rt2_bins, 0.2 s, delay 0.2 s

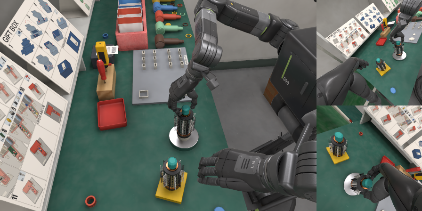R 476 3 186, -23 0 -97, 97 1 -23, 33, tips 15 23 124, 24 71 126, 6 71 126, -10 41 63, -22 39 57. L 466 338 333, -11 -15 -98, -80 60 0, 96, tips 15 12 123, 21 -106 124, 4 -106 125, -13 -107 122, -28 -104 102. Base. Camera 654 557 840, -10 -67 -74, -98 18 -3

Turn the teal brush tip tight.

0 128 128 128 128 128 142 201 128 130 128 128 128 128 128 126 128 128 128 128 128 128 128 128 128 128 128 128 128 0 128 128 128 128 128 128 128 128 128 128 128 128 128 128 128 128 128 128
